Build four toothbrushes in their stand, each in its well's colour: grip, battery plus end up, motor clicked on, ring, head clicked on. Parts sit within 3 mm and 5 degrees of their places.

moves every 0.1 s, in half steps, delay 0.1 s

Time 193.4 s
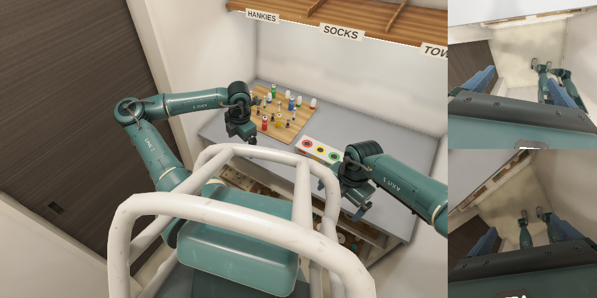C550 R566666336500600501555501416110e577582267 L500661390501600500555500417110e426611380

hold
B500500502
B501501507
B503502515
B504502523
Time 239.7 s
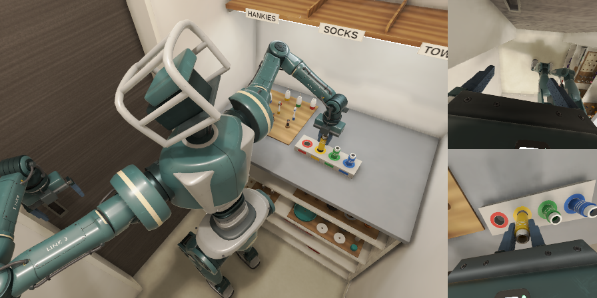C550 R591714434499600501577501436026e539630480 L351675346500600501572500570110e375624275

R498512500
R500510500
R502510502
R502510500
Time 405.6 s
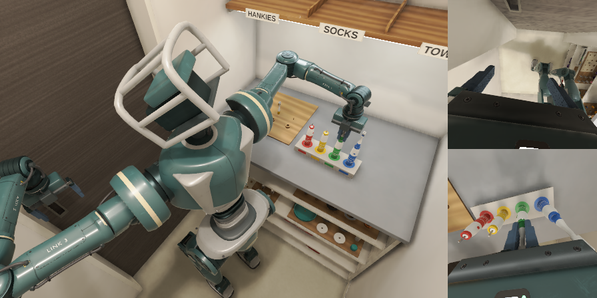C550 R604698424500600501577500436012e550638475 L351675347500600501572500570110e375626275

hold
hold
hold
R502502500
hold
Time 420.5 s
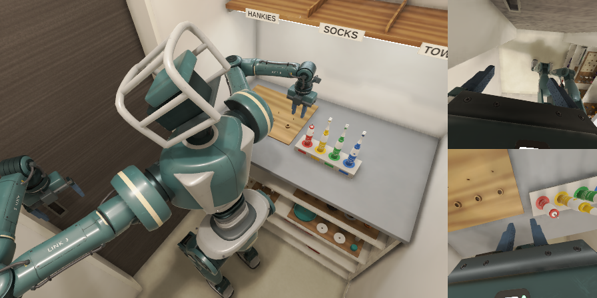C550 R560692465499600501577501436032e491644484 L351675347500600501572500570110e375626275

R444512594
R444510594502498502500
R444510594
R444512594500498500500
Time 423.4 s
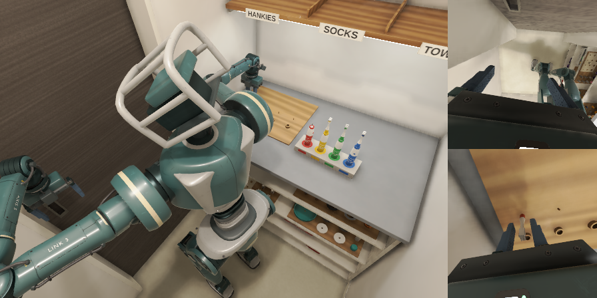C550 R518724535498600500579502439032e473659476 L351675347500600501572499570110e375626275

R500546500
R500534500
R500522500
R500510500
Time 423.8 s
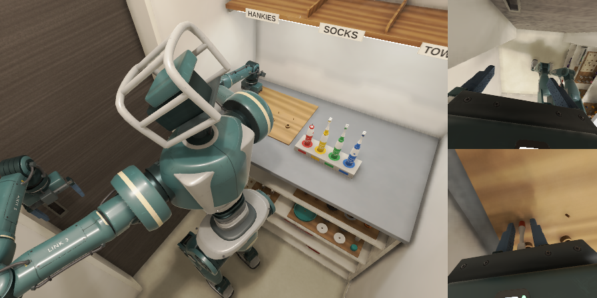C550 R518732535498600500579502439032e475663475 L351675347500600501572499570110e375626275

hold
hold
R500500500500500500468
hold
hold
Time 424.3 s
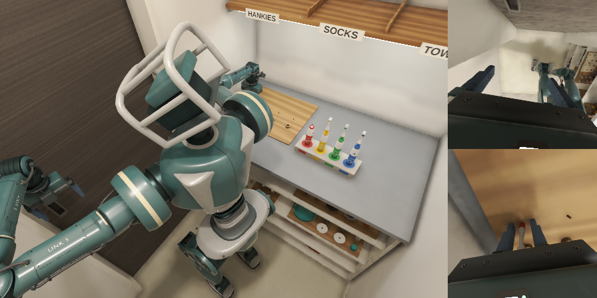C550 R518732535498600501579502439023e475663475 L351675347500600501572500570110e375626275

hold
hold
hold
R500494500
R500484500
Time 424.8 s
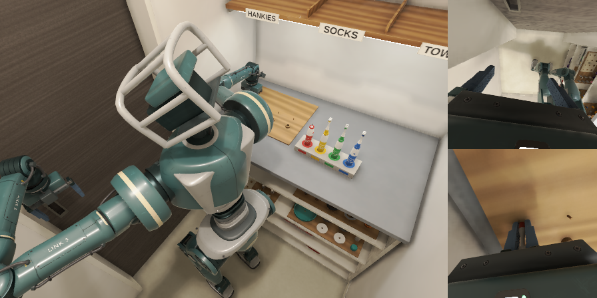C550 R518732535498600501579502439012e475663475 L351675347500600501572500570110e375626275

R502472498
R502462496
R512456484
R524456462
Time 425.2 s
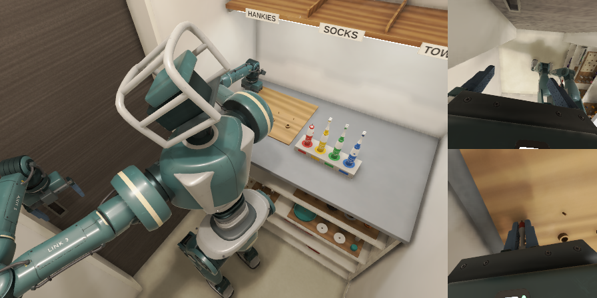C550 R519726534498600501579502439012e473660475 L351675347500600501572500570110e375626275

R538456442
R546460428500502498500e482480494
R554460422
R558462414
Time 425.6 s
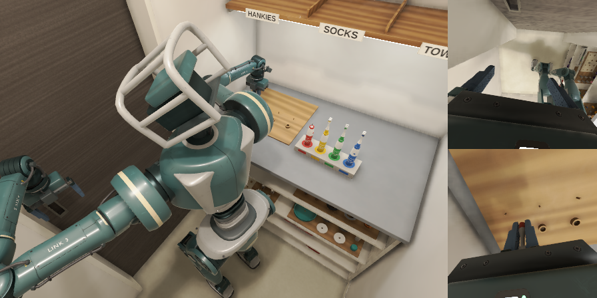C550 R527717521499600502579502438012e469656474 L351675347500600501572500570110e375626275

R560462412
R560464410498502500500
R562466410
R562466410
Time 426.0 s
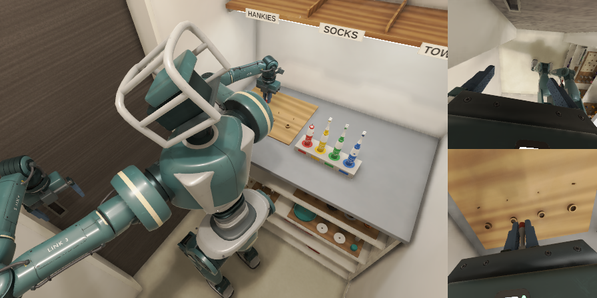C550 R540709502499600501578502438012e471655475 L351675347500600501572500570110e375626275

R560466410
R560466410500502500500
R560466410
R560466410498502500500
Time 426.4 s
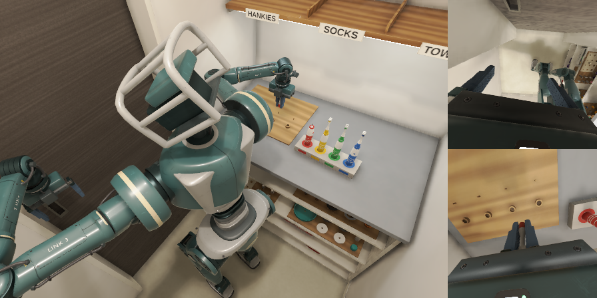C550 R555700481499600502578502437012e481653480 L351675347500600501572499570110e375626275

R560466410e572476528
R562466410e584456526
R560468412e586458522
R556472418
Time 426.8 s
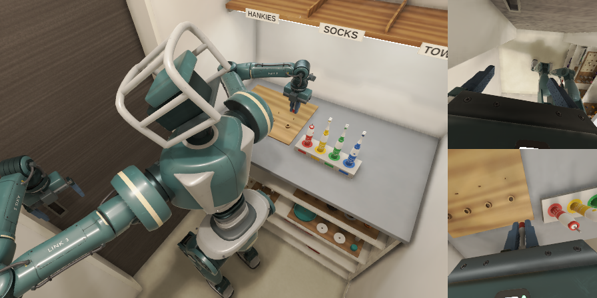C550 R566694464499600501577502436012e498646486 L351675347500600501572499570110e375625275

R548478426500502500500
R542482438
R534492452
R524500466
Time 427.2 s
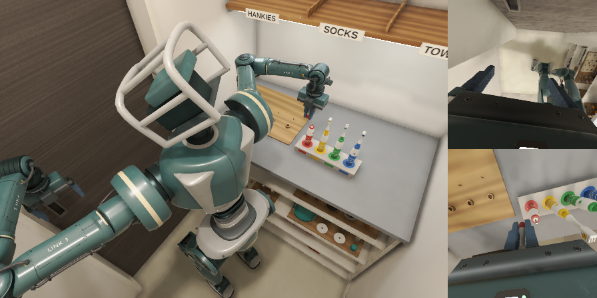C550 R576690449499600502577502436012e515643487 L351675347500600501572499570110e375626275

R514506480
R504506492
R500504500
hold
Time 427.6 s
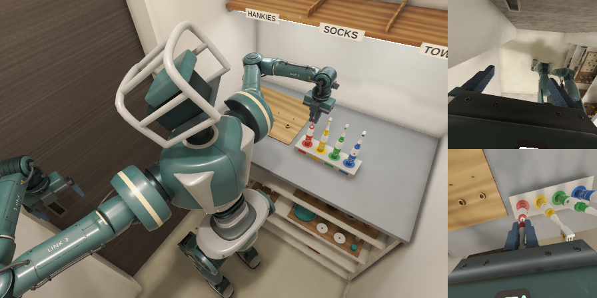C550 R579691445499600501577502436012e517643486 L351675347500600501572500570110e375626275

R500502500
hold
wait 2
R500502500498500500500
R498506498498500498500
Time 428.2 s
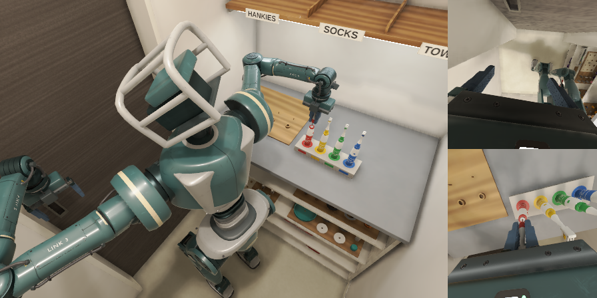C550 R579691445499600501577501436012e517643486 L351675347500600501572500570110e375626275

R498508498498500498500
R500510500
R502512502
R502512500
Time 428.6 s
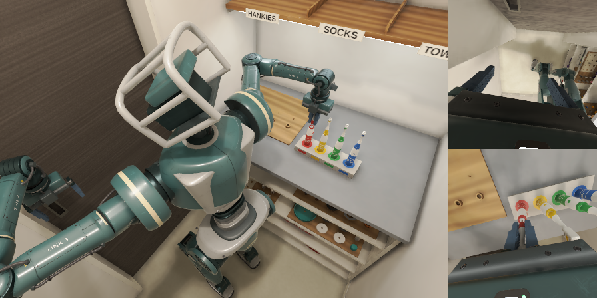C550 R579694445500600500577500436012e516644486 L351675347500600501572500570110e375626275

R500510500
R500510500
R500514500
R500516500
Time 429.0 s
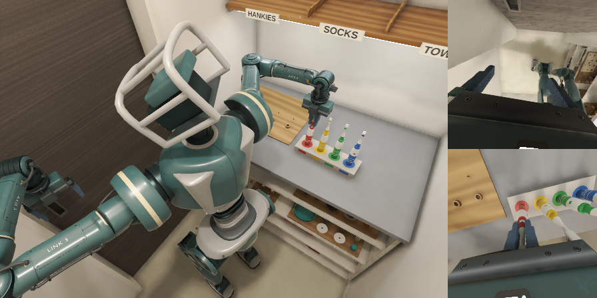C550 R579695445500600500577500436012e516644487 L351675346500600501572499570110e375626275

R500516500
R498514500
R498516500
R500520502
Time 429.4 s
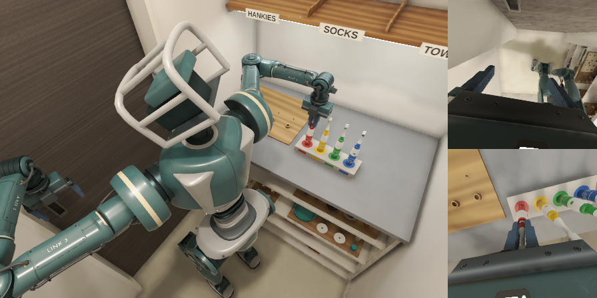C550 R579696445501600500577500436012e516644486 L351675346500600501572499570110e375626275

R500524502
R500526502
R500528502
R500526502
